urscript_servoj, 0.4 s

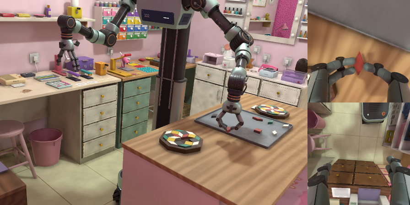R joints 29 7 85 7 -114 -91, 554 -282 241, 0 0 -100, 0 100 0, 126, tips 0 -75 146, 12 74 147, -12 74 147. L joints -16 53 74 58 -65 -93, 313 590 63, 0 0 -100, -19 98 0, 16, tips 0 18 130, 12 -15 131, -12 -14 131. Torso joints 931. Base. Camera 1625 995 629, -79 -51 -33, -56 82 8
servoj([0.5065, 0.1225, 1.4773, 0.1167, -1.9850, -1.5843]) # right
rq_move(0) # right
set_thumb([0.000, -0.075, 0.146]) # right
set_index([0.012, 0.074, 0.147]) # right
set_middle([-0.012, 0.074, 0.147]) # right
servoj([-0.2802, 0.9278, 1.2898, 1.0124, -1.1274, -1.6232]) # left
rq_move(223) # left
set_thumb([0.000, 0.018, 0.130]) # left
set_index([0.012, -0.015, 0.131]) # left
set_middle([-0.012, -0.014, 0.131]) # left
set_torso([0.931])
set_base([0.000, 0.000, 0.0000])

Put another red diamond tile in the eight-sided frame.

servoj([0.5006, 0.1197, 1.4907, 0.1143, -1.9909, -1.5826]) # right
servoj([-0.2870, 0.9323, 1.2897, 1.0196, -1.1210, -1.6253]) # left
rq_move(253) # left
set_thumb([0.000, 0.010, 0.126]) # left
set_index([0.012, -0.008, 0.128]) # left
set_middle([-0.012, -0.008, 0.127]) # left
set_base([0.036, -0.023, -0.2110])
